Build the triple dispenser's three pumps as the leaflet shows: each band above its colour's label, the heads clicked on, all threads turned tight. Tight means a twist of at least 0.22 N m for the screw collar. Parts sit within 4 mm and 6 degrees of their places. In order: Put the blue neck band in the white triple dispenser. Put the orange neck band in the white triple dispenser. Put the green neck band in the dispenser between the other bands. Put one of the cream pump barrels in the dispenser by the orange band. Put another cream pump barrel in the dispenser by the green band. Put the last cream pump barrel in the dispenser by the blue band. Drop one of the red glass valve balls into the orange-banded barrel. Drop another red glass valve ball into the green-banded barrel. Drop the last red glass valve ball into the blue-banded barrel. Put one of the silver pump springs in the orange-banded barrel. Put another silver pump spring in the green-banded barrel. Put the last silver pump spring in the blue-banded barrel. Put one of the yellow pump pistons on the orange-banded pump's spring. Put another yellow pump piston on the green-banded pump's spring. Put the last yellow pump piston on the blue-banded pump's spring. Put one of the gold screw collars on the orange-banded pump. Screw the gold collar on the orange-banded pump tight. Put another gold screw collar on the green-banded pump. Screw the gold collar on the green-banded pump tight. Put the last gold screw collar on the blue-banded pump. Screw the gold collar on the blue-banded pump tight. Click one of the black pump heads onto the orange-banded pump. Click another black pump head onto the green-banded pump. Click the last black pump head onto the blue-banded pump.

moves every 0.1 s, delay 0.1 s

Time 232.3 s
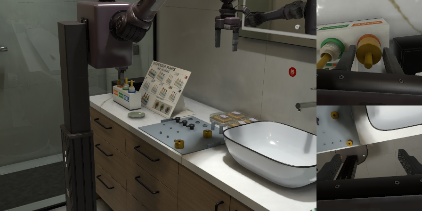C517 R571565665500600500543500410110e517489612 L441654883500600500449500586053e417561817

L500499497500448500500
L499498497500448500500
L499498498500448499500
L499499497500449499500
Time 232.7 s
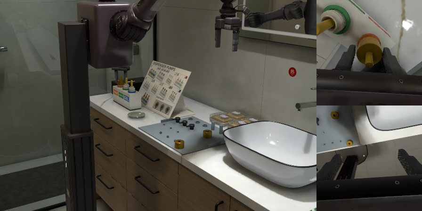C517 R571565665500600500543500410110e517489612 L441654883500600500403500524053e418562816

L500499497500449500500
L500498497500448500500
L500498497500460500500
L498498498500481500500
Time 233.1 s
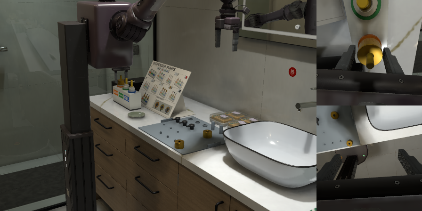C517 R571565665500600500543500410110e517489612 L441654882500600500411500454053e418564816

L499499498
hold
L500498498501500500488
hold
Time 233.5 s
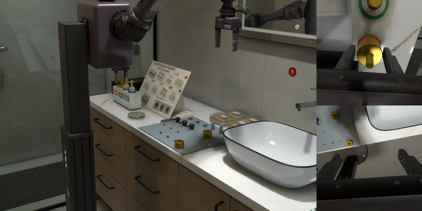C517 R571565665500600500543500410110e517489612 L441654882500600500414500450053e417564816

hold
hold
L500499498
hold
L500499498500512500495
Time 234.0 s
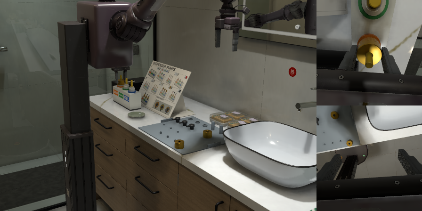C517 R571565665500600500543500410110e517489612 L441654882500600500414500450045e417564816

L500499498500534500500e505495502
L500499498500548500500
L500499498500552500500
L500499498500552500500
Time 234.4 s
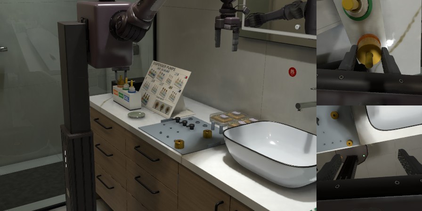C517 R571565665500600500543500410110e518488612 L441654882500600500400500501045e418562816

L500499498500552500500
L500499498500552500500
L500499498500552500500
L500499498500552500500
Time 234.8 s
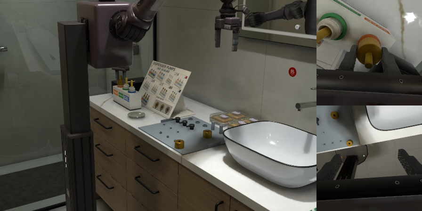C517 R571565665500600500543500410110e517488612 L441655882500600500431500572045e418561817

L500499498500552500500
L500499498500552500500
L500499498500552500500
L500499498500552500500
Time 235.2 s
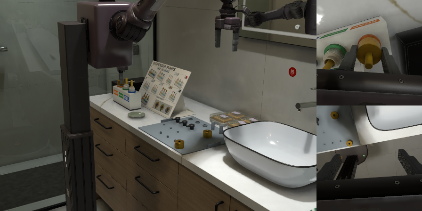C517 R571565665500600500543500410110e517488612 L441655882500600500494500600045e418560817

L500499498500552500500
L500499498500553500500
L500499499500553500500
L500499499500552500500
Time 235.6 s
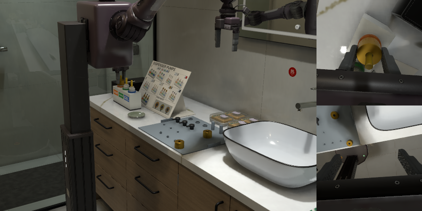C517 R571565665500600500543500410110e517488612 L441655882500600500575500567045e418558818

L500499499500552500500
L500499499500552500500
L500499499500552500500
L500499499500552500500
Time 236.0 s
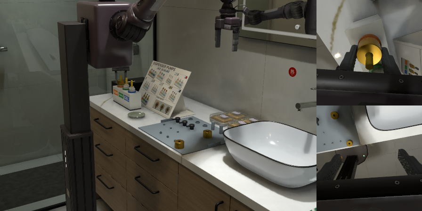C517 R571565665500600500543500410110e518488612 L441655882500600500600500503045e418556818

L500499499501552500500
L500499499501552500500
L500499499500552500500
L500499499500552500500
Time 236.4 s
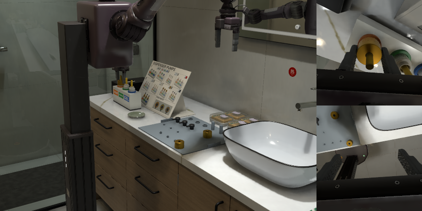C517 R571565665500600500543500410110e517488612 L441655882500600500565500424045e418554818

L500499499500553500500
L500499499500553500500
L500499499500552500500
L500499498500540500500e503494501
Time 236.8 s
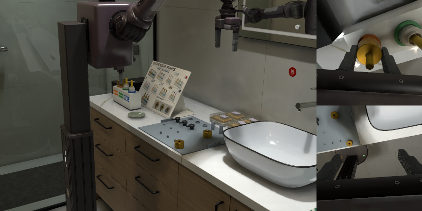C517 R571565665500600500543500410110e517488612 L441655882500600500490500400045e418552819

L500499498500519500500
hold
hold
L500499498500500500510
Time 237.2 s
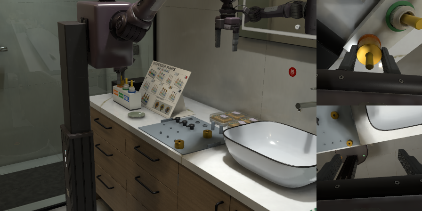C517 R571565665500600500543500410110e517489612 L441655882500600500464500407045e418551819

L500499498500500500507
hold
hold
L499499498500496500500
L499498498500479500500
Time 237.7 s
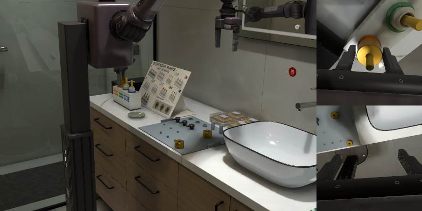C517 R572565665500600500543500410110e517489612 L441655882500600500465500406052e418551819

L499498498500460500500
L499499499500452500500
L499499499500451500500
L499499498501450500500
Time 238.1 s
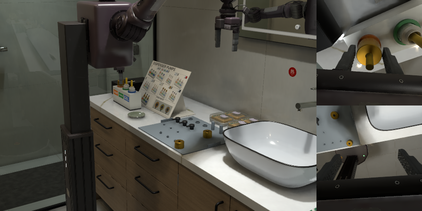C517 R571565665500600500543500410110e517489612 L441655882500600500523500403052e418553819

L499499498501450500500
L499498498500450500500
L500498498500450500500
L500499498500451500500
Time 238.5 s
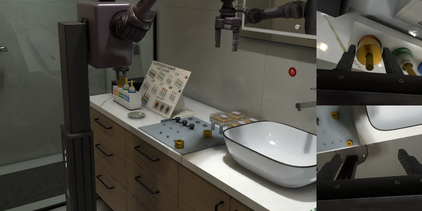C517 R571565665500600500543500410110e517489612 L441655882500600500584500446052e418555818

L499499498500451500500
L499499498500450500500
L500499498501450500500
L499499497501451500500
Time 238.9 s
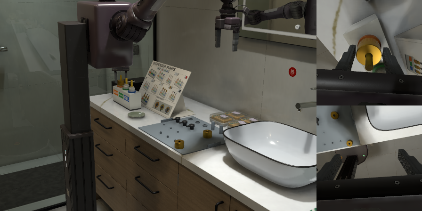C517 R571565665500600500543500410110e517489612 L441655883500600500598500520052e418557818

L499498497500450500500
L499498498500450500500
L500499498500451500500
L499499498500451500500
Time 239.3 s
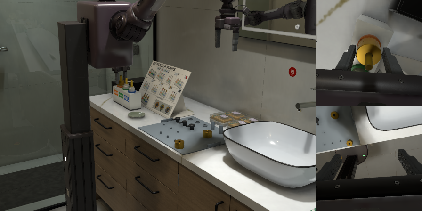C517 R571565665500600500543500410110e517489612 L441655882500600500565500576052e418558817

L500499498500450500500
L499499497500450500500
L499498497500454500500
L499498497500472500500
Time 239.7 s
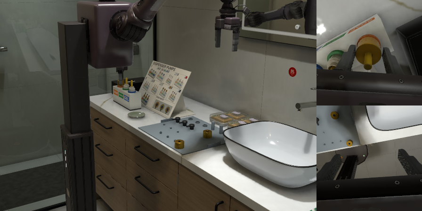C517 R572565665500600500543500410110e517489612 L441655882500600500486500599052e418561817

L500499498500490500500
hold
L500498497501500500488
hold
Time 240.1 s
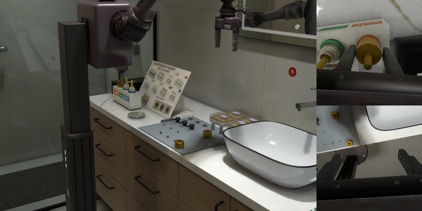C517 R571565665500600500543500410110e517489612 L441655882500600500469500595052e418561817

L498498498
hold
L499499498500504499500
L499499498500523499500
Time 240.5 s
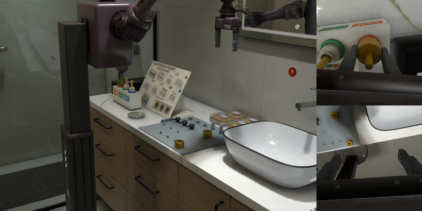C517 R571565665500600500543500410110e517489612 L441655882500600500469500595045e418561817

L499499498500543500494
L499499498500551500500
L499499498500552500500
L499500499500553500500
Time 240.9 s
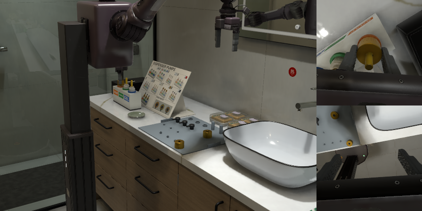C517 R571565665500600500543500410110e517488612 L441655882500600500532500595045e417559817

L499500499500553500500e506493502
L499500499500553500500
L499500499500553500500
L499500499501553500500
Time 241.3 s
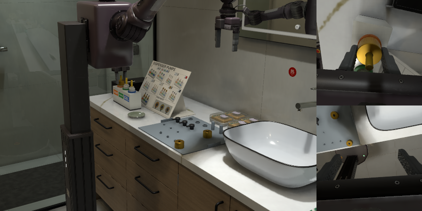C517 R572565665500600500543500410110e517489612 L441655882500600500591500542045e418556818

L500500499501553500500
L500500499501553500500
L500501499501549500500
L500501499501531500500
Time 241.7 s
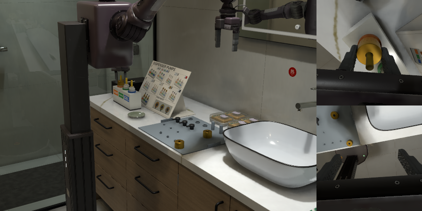C517 R571565665500600500543500410110e517489612 L441655882500600500594500465045e418555818

hold
L500500498500503500500
hold
hold
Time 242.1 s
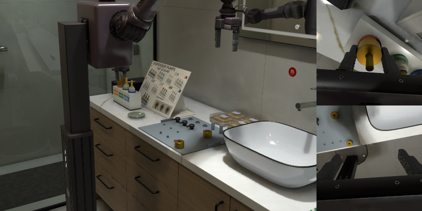C517 R571565665500600500543500410110e517489612 L441656882500600500586500449045e418554818

L500500498500501500512
hold
hold
hold
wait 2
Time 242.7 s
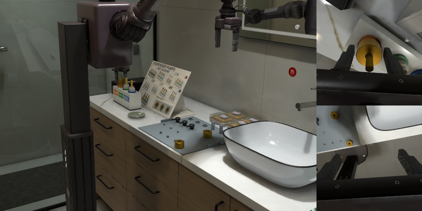C517 R571565665500600500543500410110e517489612 L441656882500600500585500448057e418555818

L499496498
L499487498
L500476498
L499466497
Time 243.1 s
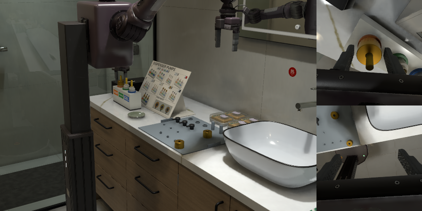C517 R572565665500600500543500410110e517489612 L441652882500600500585500448057e415552818

L501461496500501500506
L509470490501503499500
L518485483502505499500
L529497475502507499500
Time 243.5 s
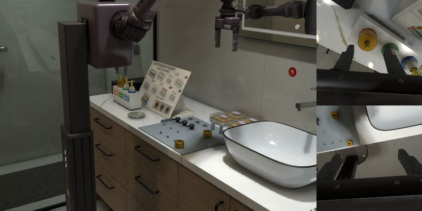C517 R571565665500600500543500410110e517489612 L443640881501600501584500446057e409547818

L538505469502507499500
L541508466502507498500
L542508465502508498500
L541508465502508498500
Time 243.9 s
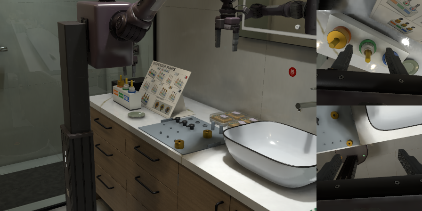C517 R572565665500600500543500410110e517489612 L458641868503600504578500437063e406546817

L541508464501507498500
L540508463501507498500
L539508462502508498500
L538508461502508498500
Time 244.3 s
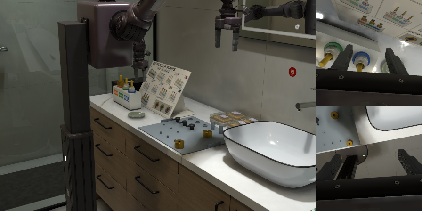C517 R571565665500600500543500410110e517489612 L476645853506600506570500429063e410548818

L537508459502508497500
L534508457502508497500e521505502
L532508456501507498500e523508501
L531507456501507498500e524510500
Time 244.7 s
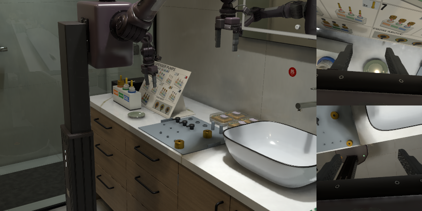C517 R572565665500600500543500410110e517489612 L493649835510599508561500420063e418551819

L529508454501508498500
L529508454502508497500
L527509453502508497500
L527508453501507498500
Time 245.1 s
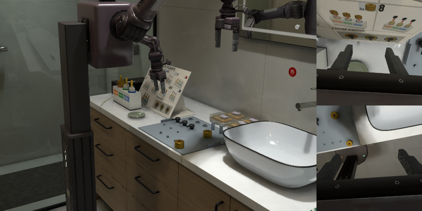C517 R572565665500600500543500410110e517488612 L508654812515598509550500413063e431558818

L527508453501507498500
L528508453501508497500
L527508453501508497500
L527508454501507498500e536512486
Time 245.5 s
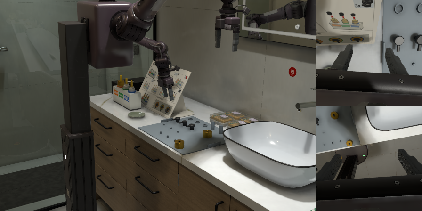C517 R572565665500600500543500410110e517488612 L519657794519598508540500409063e441562815

L527508454501507498500e537511483
L528507454501508497500e536512480
L528508453501508497500e534512478
L527508453501507497500
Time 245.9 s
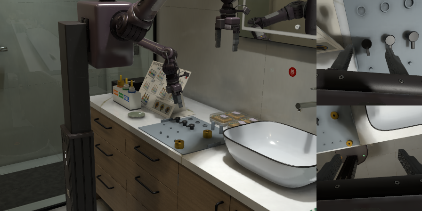C517 R572566664500600500543500410110e517488612 L533662771524597507528500404063e460569805

L527508453500507497500
L527508454500508497500
L526508454501508497500
L526507453501508497500
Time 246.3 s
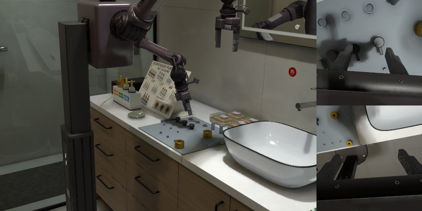C517 R572566664500600500543500410110e517488612 L545666749528596505517500401063e473574791

L526507454500507497500
L527507455500507497500
L525507458500507497500
L518505467500506498500
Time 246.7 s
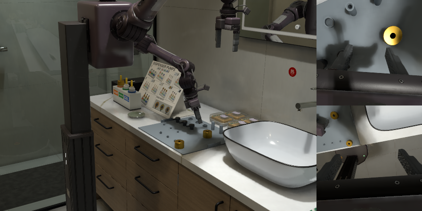C517 R572566664500600500543500410110e517488612 L556669731532595503507501400063e482576778

L511503478500504498500
L505501490
hold
L498499501
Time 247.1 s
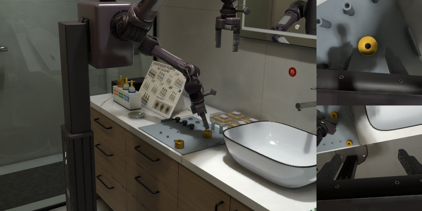C517 R572566664500600500543500410110e517488612 L562671720534594501501501400063e486577768

hold
hold
hold
L498499501
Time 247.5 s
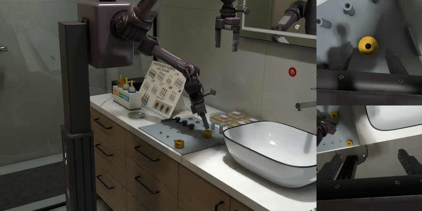C517 R572566664500600500543500410110e517488612 L562671720534594501501501400063e486577768

L497499502
hold
hold
hold
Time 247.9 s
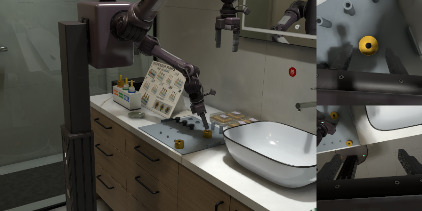C517 R572566664500600500543500410110e517488612 L562671721534594501501501400063e486577769

hold
L503507501
L507516501
L505520501
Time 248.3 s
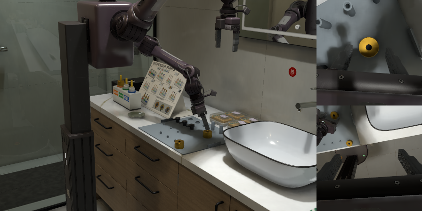C517 R572565664500600500543500410110e517488612 L564675721534594501501501400063e487578766

L501518501500500500477
L499514500
L499509500
hold
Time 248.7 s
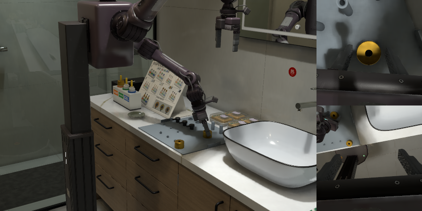C517 R572566664500600500543500410110e517488612 L565681721534594501501501400063e486580762

hold
L498499501
hold
hold
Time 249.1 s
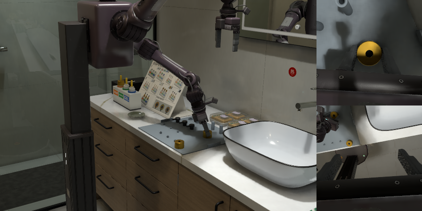C517 R572566664500600500543500410110e517488612 L564682721534594501501501400045e486581761

L498499500500500500494
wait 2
L498488501499499499500
L495477504499497500500
L487475516500495500500
L477478526500494500500
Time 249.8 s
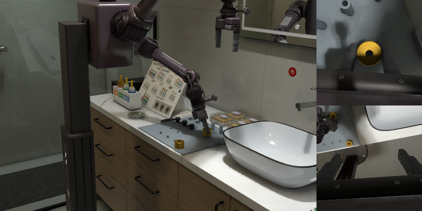C517 R572566664500600500543500410110e517488612 L564677722534594501503500400045e486579765

L470482535500492500500
L466484540500491500500
L464484541500491500500
L464484541500492500500
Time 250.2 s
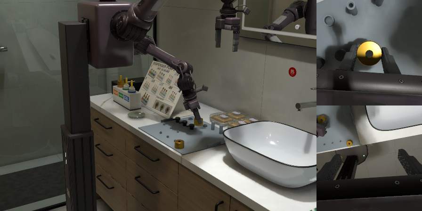C517 R572565665500600500543500410110e517488612 L550668738534594505516500401045e474576789

L465485541500492501500
L465485541500491501500
L465485541500491500500
L464485541500491500500
